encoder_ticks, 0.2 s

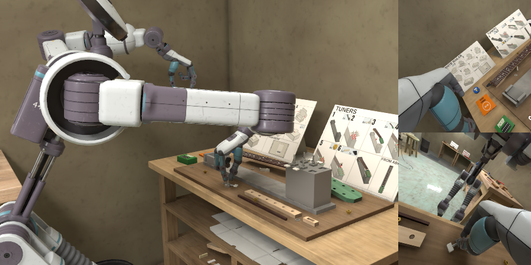R joints 112 18 -100 89 123 -92 -109, 570 55 58, -8 0 -100, -100 3 8, 0, tips 21 46 153, 25 68 156, 9 54 86. L joints 63 109 -26 121 93 -57 26, 561 515 353, 0 0 -100, -100 0 0, 42, tips 21 -15 153, 21 -100 155, 9 -54 93. Torso joints 422. Base. Camera -19 -1274 566, 33 92 -23, 94 -35 -4
3321,2256,915,3064,3449,1006,804,0,21,46,153,25,68,156,9,54,86,2768,3287,1756,3428,3106,1404,2347,42,21,-15,153,21,-100,155,9,-54,93,422,0,0,2048

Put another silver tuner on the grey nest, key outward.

3326,2256,913,3065,3453,1007,803,0,22,50,152,25,64,155,9,54,86,2768,3287,1757,3428,3107,1404,2347,42,21,-15,154,21,-101,155,9,-55,93,422,0,0,2048
